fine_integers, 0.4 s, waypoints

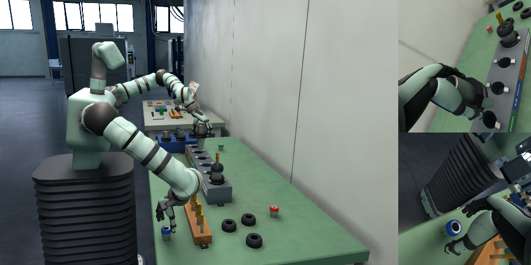R 300 -513 60, 0 0 -100, -42 91 0, 66, tips 13 0 105, 20 79 106, 5 79 105. L 512 -32 215, -1 1 -100, -84 54 1, 55, tips 13 -3 106, 20 -70 105, 6 -71 105. Camera 239 -1313 576, 19 95 -26, 98 -20 1
29988,-51329,6005,6703,-30661,-46,6608,1280,0,10462,1965,7863,10561,529,7873,10529,51235,-3215,21455,15129,-27508,-134,5531,1266,-277,10572,2015,-7043,10546,581,-7094,10504

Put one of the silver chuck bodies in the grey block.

29981,-51338,6005,6700,-30663,-58,6515,1293,-7,10459,1967,7884,10534,551,7848,10528,52677,-8216,18455,15109,-27501,-13,4062,1495,-4203,9896,1805,-4929,10209,483,-5161,9961
